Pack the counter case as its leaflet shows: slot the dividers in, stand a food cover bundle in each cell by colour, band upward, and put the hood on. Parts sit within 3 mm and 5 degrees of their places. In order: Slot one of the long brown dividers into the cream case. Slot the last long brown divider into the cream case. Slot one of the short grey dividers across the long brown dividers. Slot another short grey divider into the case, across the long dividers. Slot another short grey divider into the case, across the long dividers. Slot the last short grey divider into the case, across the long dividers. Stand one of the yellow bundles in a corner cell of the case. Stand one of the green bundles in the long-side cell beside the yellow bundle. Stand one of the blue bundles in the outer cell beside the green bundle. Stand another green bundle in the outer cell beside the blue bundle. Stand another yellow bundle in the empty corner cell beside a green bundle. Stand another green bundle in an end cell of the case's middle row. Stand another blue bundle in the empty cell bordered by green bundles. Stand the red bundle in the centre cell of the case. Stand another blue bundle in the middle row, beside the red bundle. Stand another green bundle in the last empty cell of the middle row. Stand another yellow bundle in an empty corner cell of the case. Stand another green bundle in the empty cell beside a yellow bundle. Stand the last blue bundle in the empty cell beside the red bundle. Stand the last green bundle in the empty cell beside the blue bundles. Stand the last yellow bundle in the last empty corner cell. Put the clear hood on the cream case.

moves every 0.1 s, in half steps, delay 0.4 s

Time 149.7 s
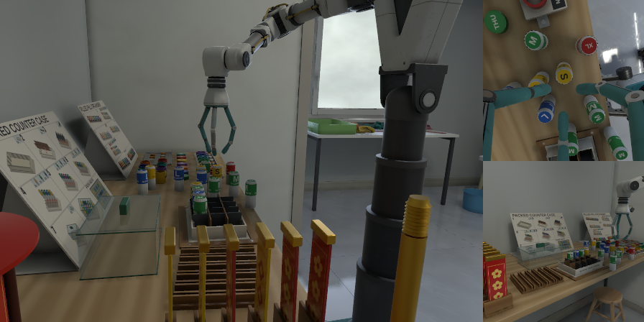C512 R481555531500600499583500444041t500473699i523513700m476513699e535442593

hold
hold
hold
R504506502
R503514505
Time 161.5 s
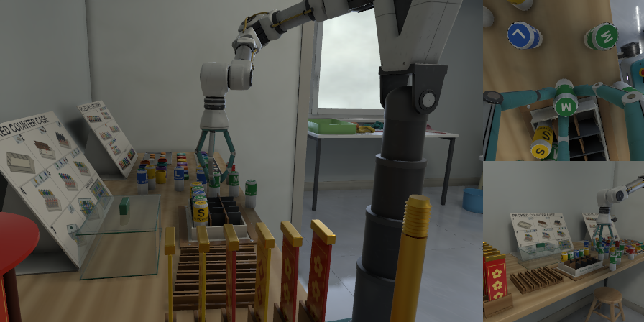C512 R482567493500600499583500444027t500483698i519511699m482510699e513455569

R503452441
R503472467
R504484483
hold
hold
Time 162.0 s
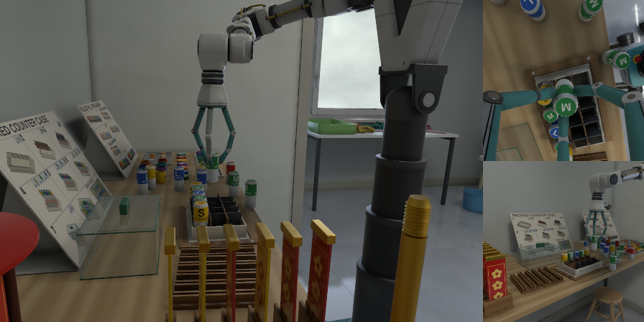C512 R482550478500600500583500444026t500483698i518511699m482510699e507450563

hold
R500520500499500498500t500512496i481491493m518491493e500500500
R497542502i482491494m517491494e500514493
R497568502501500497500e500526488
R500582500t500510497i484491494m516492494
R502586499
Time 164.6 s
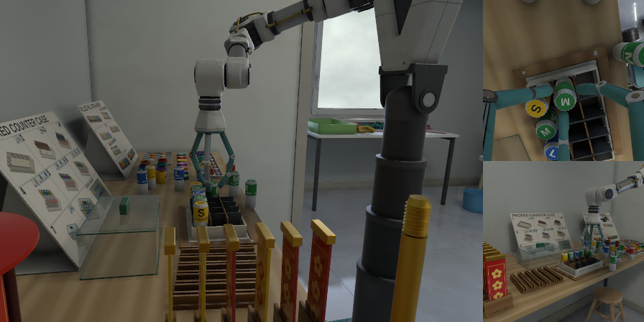C512 R481566475501600499583498444039t500475699i523514699m477513699e506458556

R468490635
R464496637
R465502634501500502500e559474574
R469520615
R477538591
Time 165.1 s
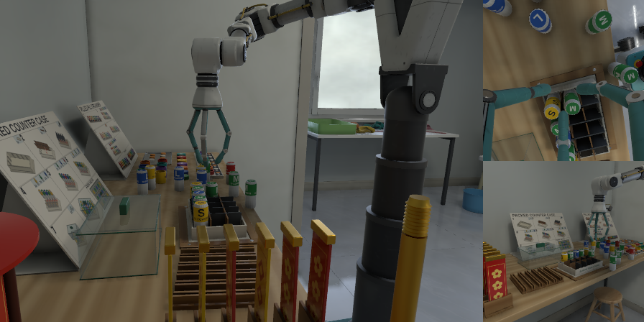C512 R478553489501600499583499444041t500473699i523514699m477513699e510449567

R487550554501500502500
R496546527
R501530509
R503514501
hold
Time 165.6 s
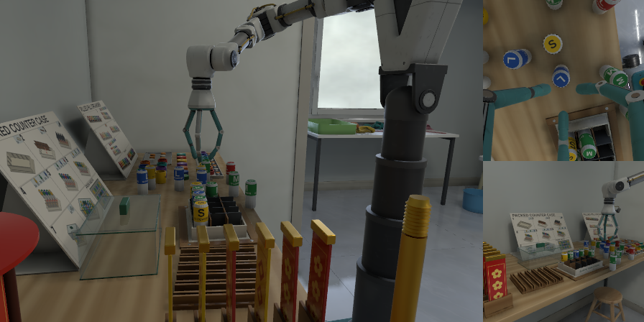C512 R471557512500600499583499444041t500473699i523513699m477513699e520445580

hold
hold
R503512498
R503528498
R503540501
R503544501
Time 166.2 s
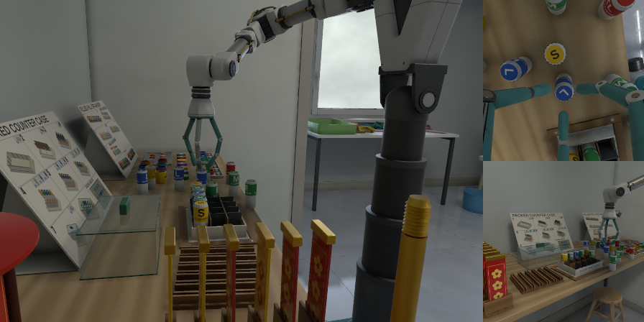C512 R470562515500600500583500444041t500473699i523513699m477513699e520448580

R502530499
hold
R502504499
hold
hold
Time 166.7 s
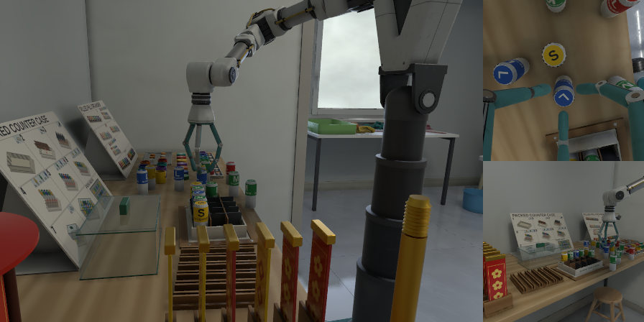C512 R470567515500600500583500444041t500473699i523513699m477513699e520450579

hold
R503498498t500504500i496498500m504498500
hold
Rt500504500i496498500m504498500
Rt500504500i496498500m504498500
R502492499t500501500i499499500m501499500
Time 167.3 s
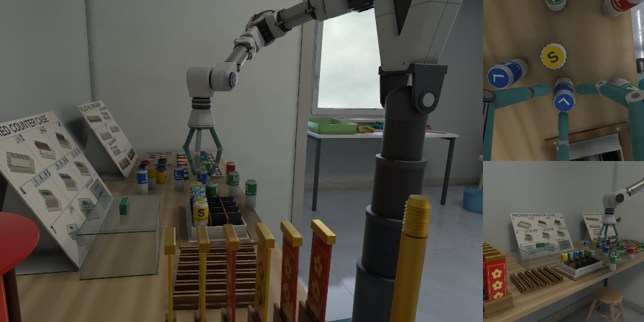C512 R470570515500600500583500444041t500473699i523513699m477513699e519451578

R502484499t500505499i493496498m507496498
R502468499t500510497i486492495m514492495
R503450498t500515495i481489493m519489493
R502420496
R504396488t500513496
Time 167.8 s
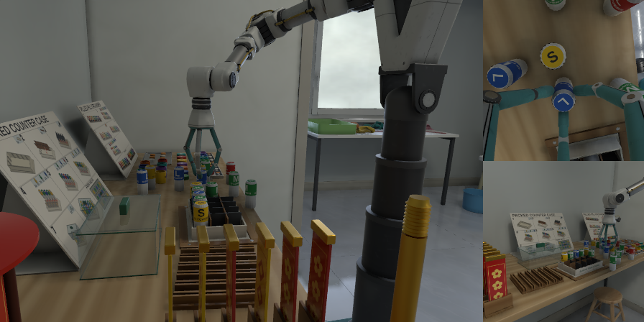C512 R471570515500600500583500444030t500478699i519511700m481511700e519451578

R511386465e501460509
R519396438e487464494
R526422407
R531452385
R537476372
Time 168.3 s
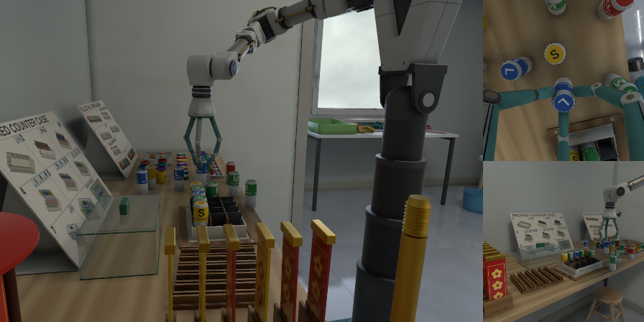C512 R470559514499600500583500444027t500480698i517510699m483510699e521447581

R539490368
R539496368e441514419
R537498369
R535500380
R532502394
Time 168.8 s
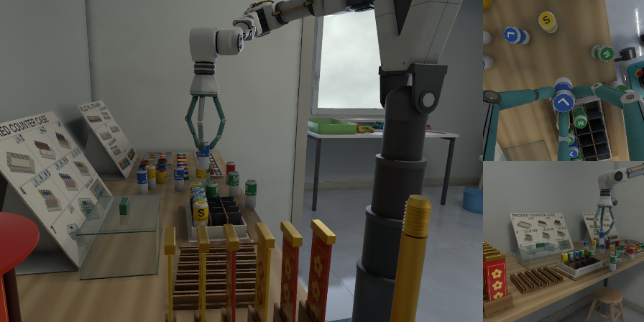C512 R475545497499600500583500444027t500480698i517510699m483510699e515444575

R526502419
R519502440
R512502466
hold
hold
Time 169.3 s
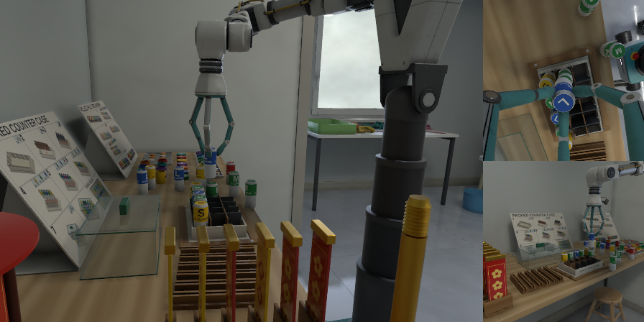C512 R482545473500600500583500444027t500480698i517510699m483510699e504447558

hold
R503520498
R502542499498500501500t500511497i484491494m516490494
R503568498t500510497m515490494
R502580499i485492494
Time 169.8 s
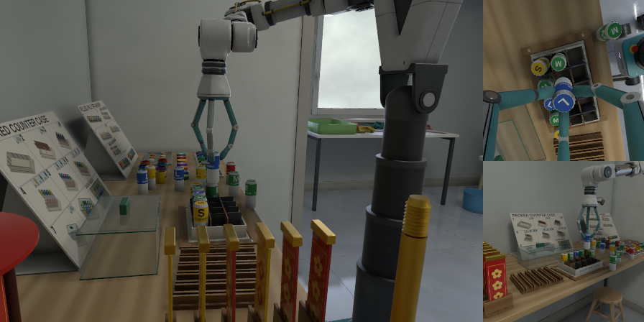C512 R484546465500600500583500444027t500480698i517510699m483510699e501449552

R503586501
R503584501i486492495e506540487
R503570498e505532490
R503554498e503524491
R502534499t500510497m515492494
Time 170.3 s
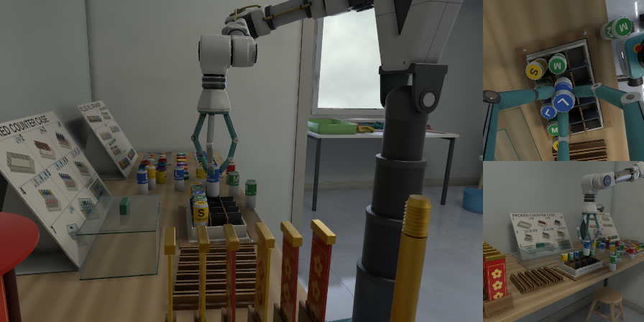C512 R484556465500600499583500444027t500480698i517510699m482510699e502454551

hold
hold
hold
Rt500507498i490494497m511494497
R503502498t500502499i497498499m504498499
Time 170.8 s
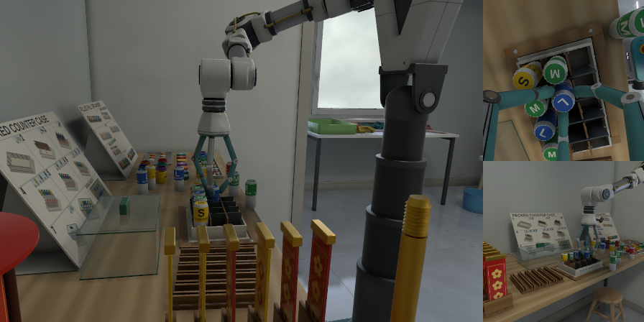C512 R484568465500600499583500444027t500480698i517510699m482510699e502460548

Rt500499500i501500500m499500500
R503500498t500499500i501501500m499501500
R502494499t500498500i501501500m498501500
R502486499t500499500
R502468499
R503448501i502501500
R503418505t500499500m499501500
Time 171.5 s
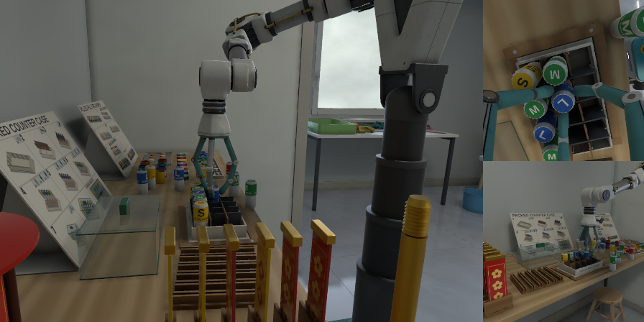C512 R484569465499600499583500444031t500478699i518511699m481511699e502461548

R504400517t500498501i502501501
R507414552m499501501
R512444590
R516474621i501500500e555466605
R517488634e569466615
